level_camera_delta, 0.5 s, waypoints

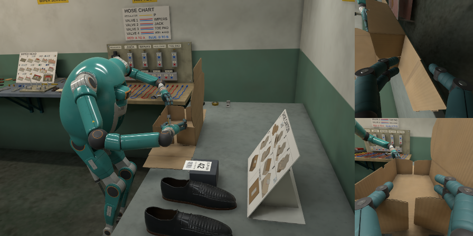R -47 615 1466, 20 8 98, 98 -9 -19, 82, tips 0 -51 146, 12 49 147, -12 49 147. L -93 689 1936, 28 51 -82, -17 86 48, 59, tips 0 39 146, 12 -37 147, -12 -37 147. Base. Camera 735, -2 37 93, 100 6 0

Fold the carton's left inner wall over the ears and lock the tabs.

R498505500500500500499t500500499i500500500m500499500 L514530500500499500499t500500500i500500500m500501500 B500500500
